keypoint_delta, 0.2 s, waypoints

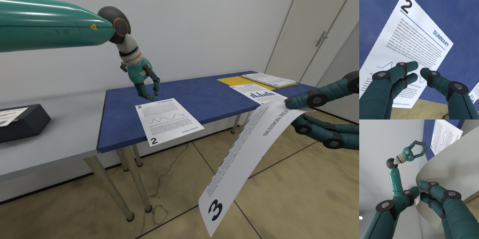R 170 84 147, -83 18 53, 16 98 -9, 0, tips 0 -7 147, 12 6 148, -12 6 148. L -101 193 449, 24 90 36, 48 -43 77, 3, tips 0 11 145, 12 -10 147, -12 -10 147. Base. Head 0 35. Camera 1038, 0 57 82, 100 0 0

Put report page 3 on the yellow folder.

R511480522498500496498500496t500507497i500494498m500493497 L500500500501498503497502496t500500500i500500500m500500500 B500500500
